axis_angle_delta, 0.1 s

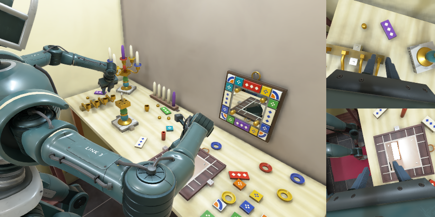R 417 -333 152, 0 42 -91, 100 0 0, 67. L 551 435 77, 0 49 -87, 100 0 0, 29. Base. Camera 2 -711 707, 57 63 -53, 74 -67 1

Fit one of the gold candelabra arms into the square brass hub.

left position: 0.0 -0.1 -0.9
